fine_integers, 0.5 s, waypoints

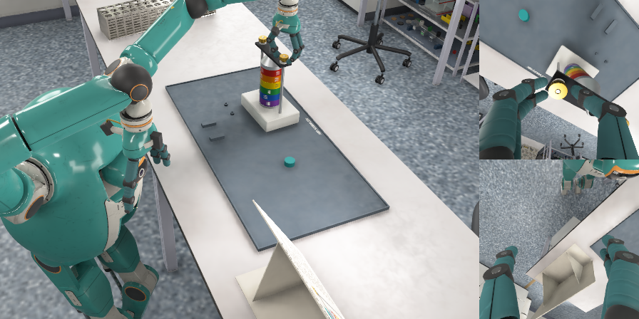R 319 -192 367, 0 0 -100, 1 100 0, 126, tips 0 -75 146, 12 74 147, -12 74 147. L 414 557 278, 0 0 -100, -97 26 1, 35, tips 0 27 145, 12 -25 146, -12 -25 146. Base. Camera 750 -881 1108, -24 72 -65, 95 32 1
31897,-19150,36675,93,31377,-2,12610,0,-7490,14558,1152,7364,14674,-1151,7365,14673,41376,55693,27756,19079,-24935,-88,3467,0,2666,14547,1151,-2543,14633,-1152,-2478,14605,0,0,0

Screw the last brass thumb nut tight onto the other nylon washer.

31915,-19144,36682,90,31376,-4,12610,0,-7487,14560,1151,7360,14675,-1152,7360,14675,41363,55709,27763,20269,-23973,-89,2563,0,1866,14547,1151,-1793,14633,-1152,-1778,14605,10,-7,-1
